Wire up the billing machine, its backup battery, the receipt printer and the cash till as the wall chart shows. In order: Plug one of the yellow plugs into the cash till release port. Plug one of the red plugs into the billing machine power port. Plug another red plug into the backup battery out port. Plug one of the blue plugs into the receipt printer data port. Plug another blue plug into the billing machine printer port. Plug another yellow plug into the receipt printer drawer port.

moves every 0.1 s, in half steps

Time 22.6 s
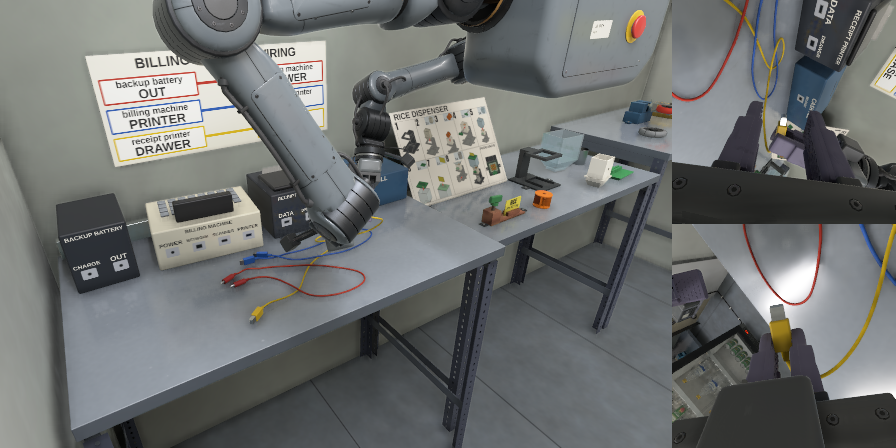C528 R516609464491587451500549587016e582533536 L497602444496551586478416549040e468501377

R496510533512520500500 L433492440
R496512544514526499500 L447494449
R497514547514528497500 L463494464
R495514550516530497500 L478496480
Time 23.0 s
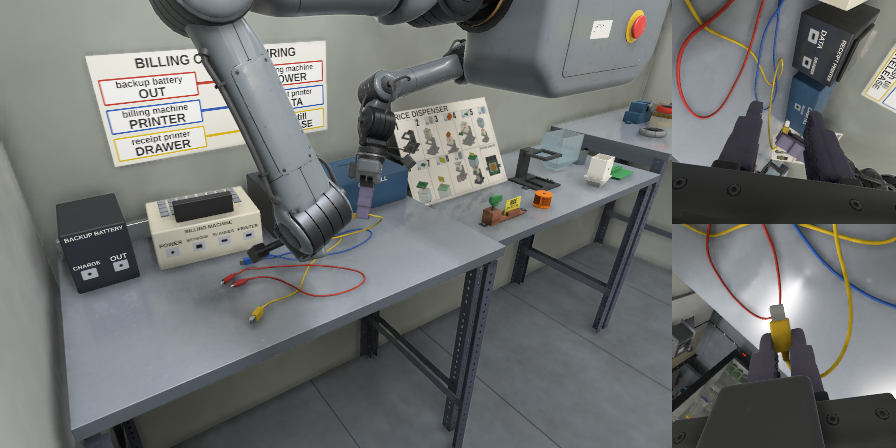C528 R515612473484592463518539590016e585534540 L486600434497551586478416549040e467494377

R495512550518530499500
R495512550518530499500
R498514551516530497500
R498514551516530497500e501494506
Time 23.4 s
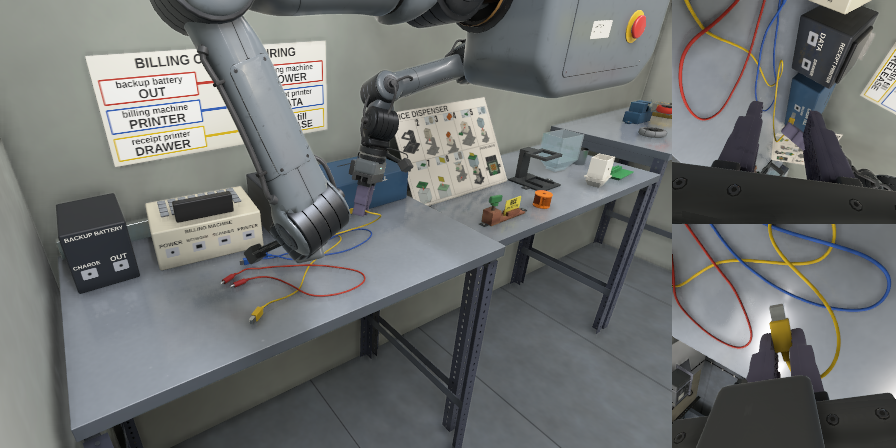C528 R514614484479596480540528588016e587534541 L486600434496551586478416549040e467493377

R497514549516530499500
R497514549518530499500
R497514549518530497500
R497512549516530497500
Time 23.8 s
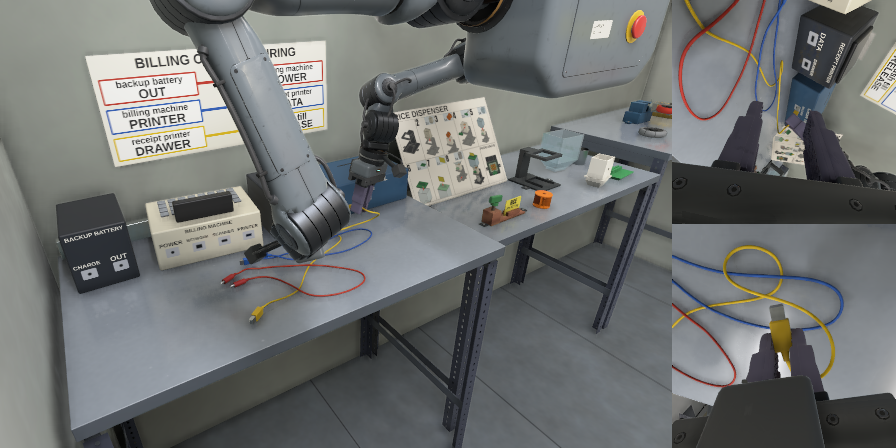C528 R513617495478597497559516579016e586534541 L486600434496551586478416549040e467493377

R498512551516528499500
R500512553518528499500
R500512551518530497500
R499512547516530497500
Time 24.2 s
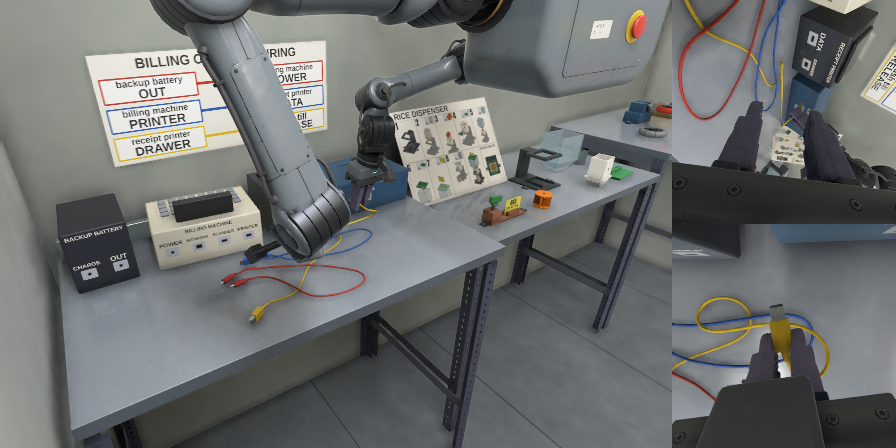C528 R513620507481597514576506565016e585534539 L486600434496551586478416549040e467494377

R500510541514526499500
R501508535512520500500e488496488
R501506524508514498500
R498502513506508499500
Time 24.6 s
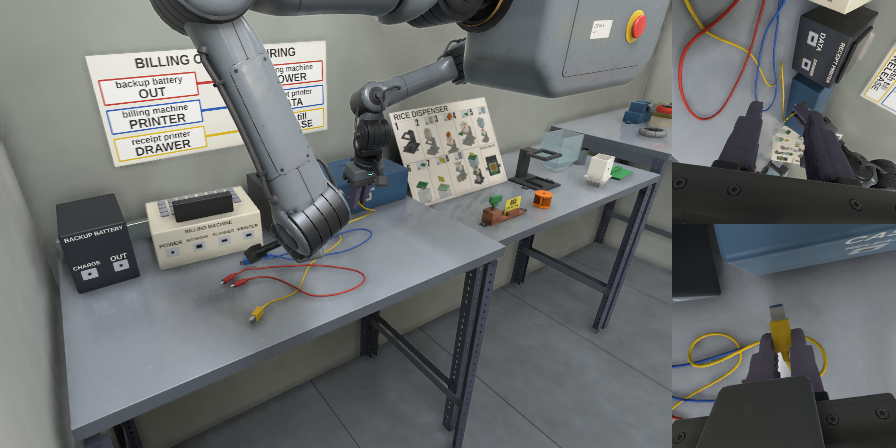C528 R513622514484596524584501554016e583534537 L486600434496551586478416549040e467493377

R501502504
hold
hold
hold
R512506512
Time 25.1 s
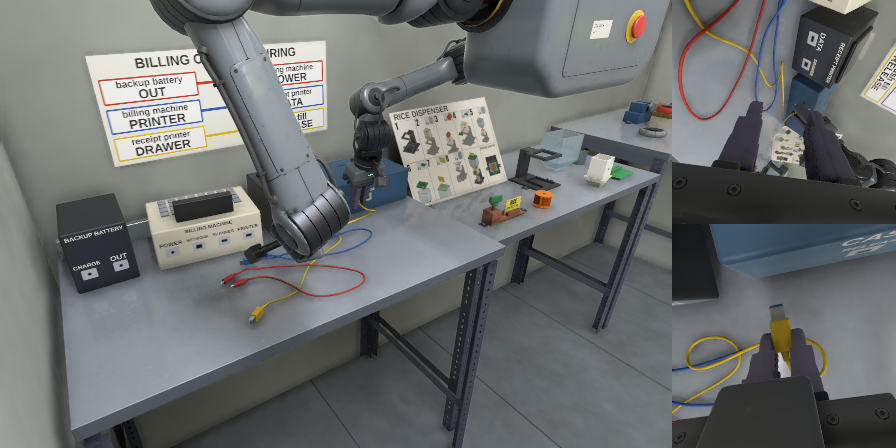C528 R513622514484595525585500553016e582534536 L486600434496551586478416549040e467494377

R525514526
R540520539
R546524546
R546524546e554518538
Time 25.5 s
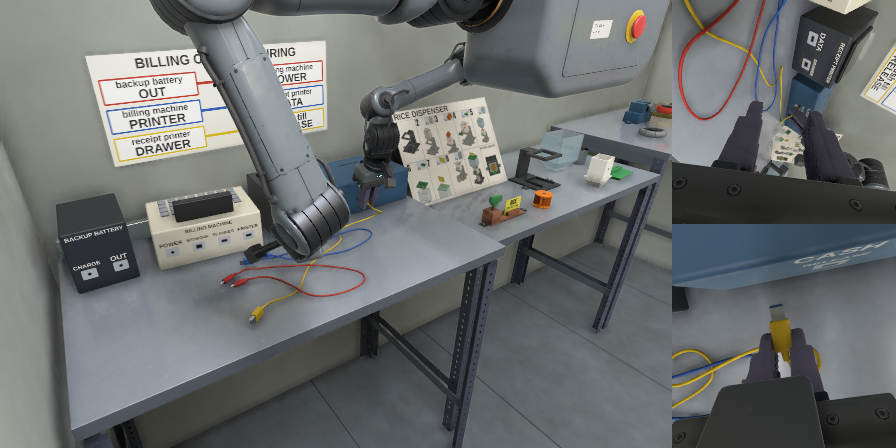C528 R521626521484595525585500553016e590536543 L486600434496551586478416549040e467493377

R542522541e561530529
R531518533e552530518
R519512527e533516512
R507506523
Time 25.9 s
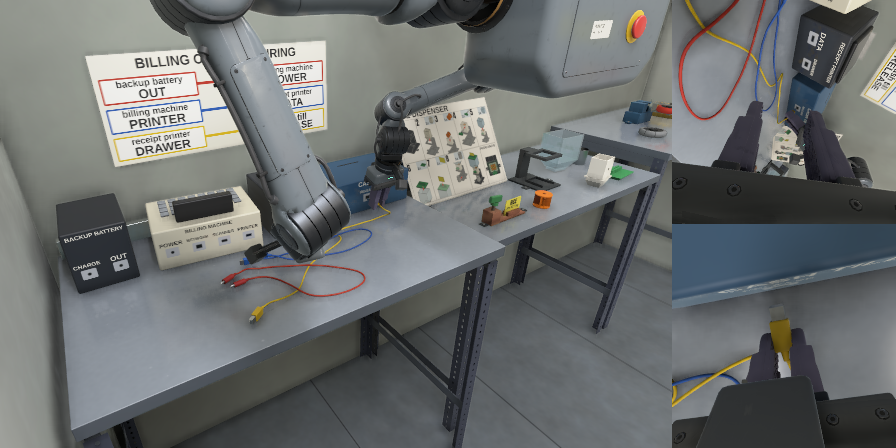C528 R528630529484596525585500553016e601541548 L486600434496551586478416549040e467493377

R498502519502500502500
R495502515
R492500512
R492498512
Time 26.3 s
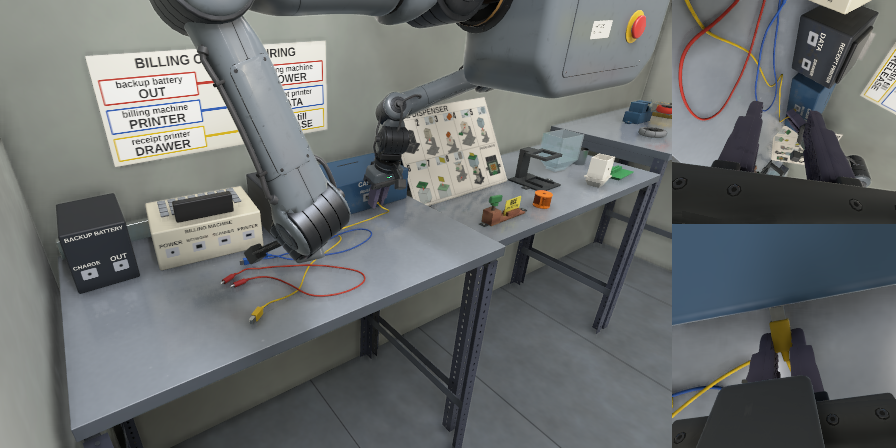C528 R527630532484595526584500553016e601541549 L486600434496551586478416549040e467493377

R492498512
hold
R497498505
hold
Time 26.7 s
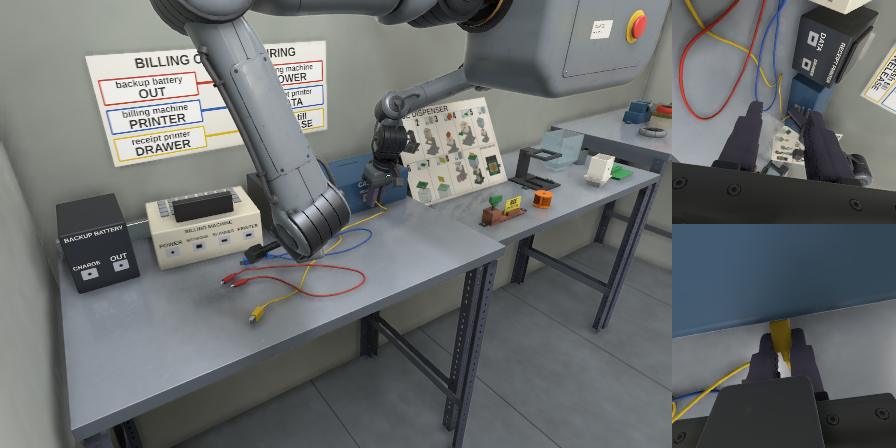C528 R526630534484595525585500553016e601540549 L486600433496551586478416549040e467494377

hold
R494498511502500502500
R489496518
R486494523505500503500
R485492525
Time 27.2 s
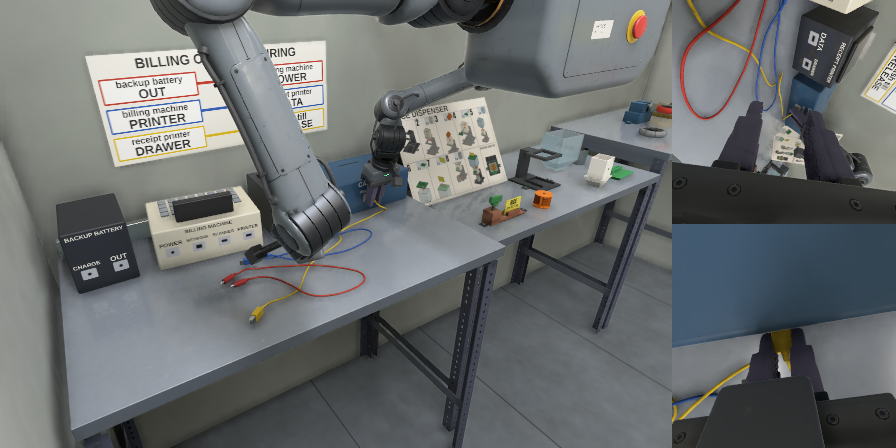C528 R525630535483595526584500554016e601540549 L486600433496551586478416549040e467494377

R486492523
hold
hold
R483490528507500503500
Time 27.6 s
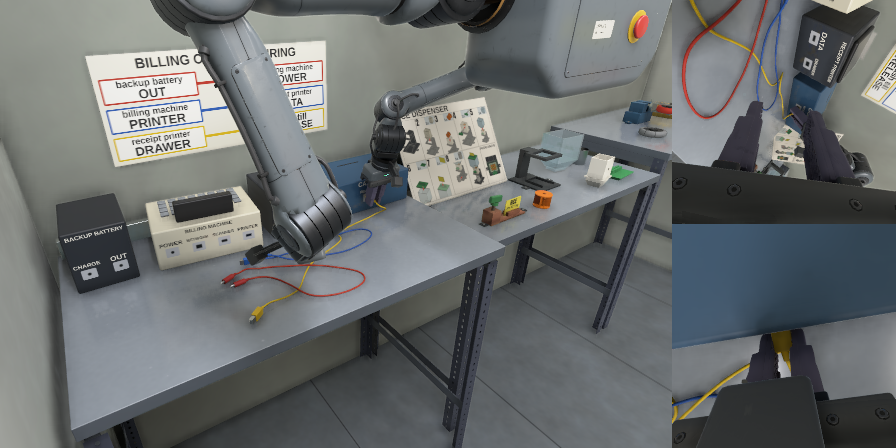C528 R525630535484595526584500554016e600540549 L487600433496551586478416549040e467493377

R480488534507500505500
hold
hold
hold
R486492525505500503500
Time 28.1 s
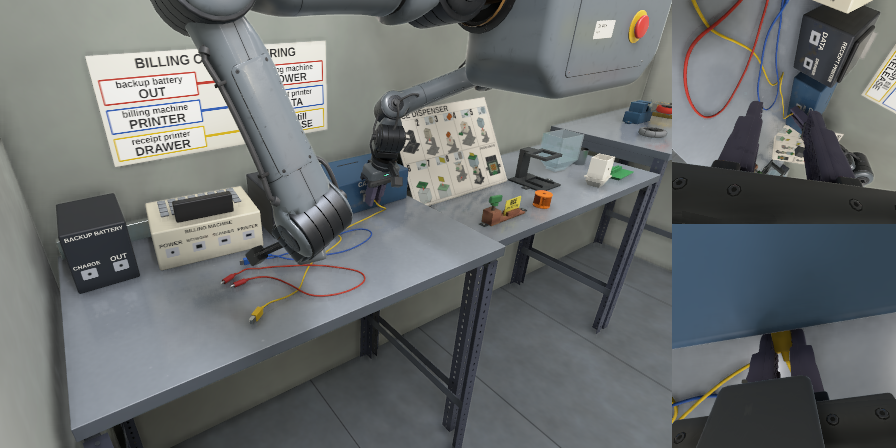C528 R525630535483595526584500554016e600539549 L487601432496551586478416549040e467493377

R492496514502500502500
R497498505
R502502498500500500500
R503502495
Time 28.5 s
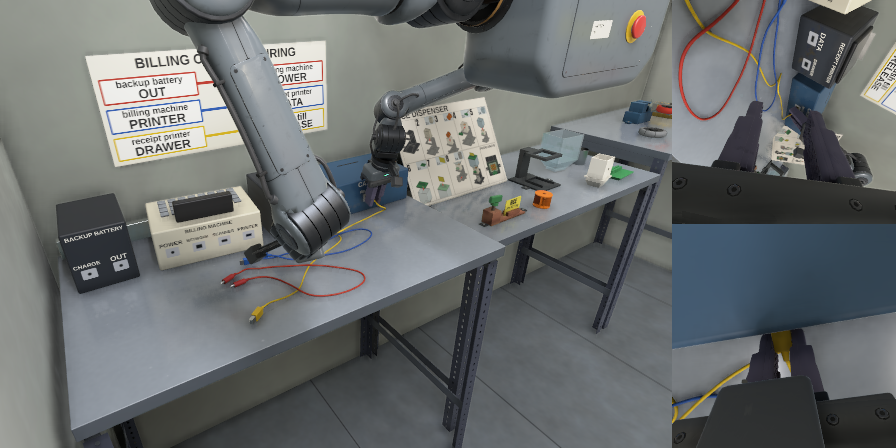C528 R525630535483595525584500554016e601540549 L486600434496551586478416549040e467493377

hold
hold
R504502497498498498524
Re496494503
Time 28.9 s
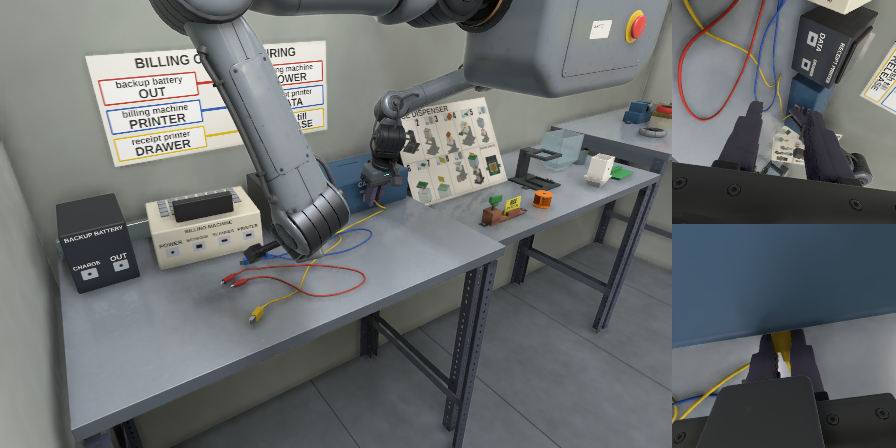C528 R525630535483595525584501554016e601540549 L486600434496551586478416549040e467494377

R503502495500500500500
hold
hold
hold
